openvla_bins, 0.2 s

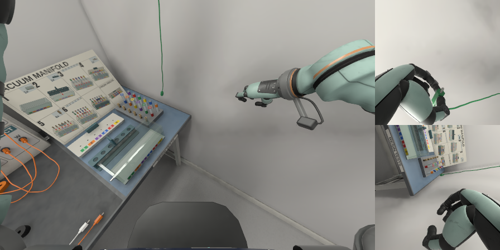R 198 -71 395, 22 19 96, -90 -34 27, 14, tips 14 21 91, 14 58 92, 6 36 62. L -35 -336 221, -46 12 88, -77 43 -47, 2, tips 15 -28 90, 17 -48 92, 5 -37 53. Base. Head 0 46. Camera 1390, 0 -62 -78

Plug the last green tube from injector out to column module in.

128 128 128 128 128 128 44 128 128 128 128 128 128 128 128 128 95 138 115 127 129 132 0 129 126 127 129 130 126 128 128 128 128 128 128 128 128
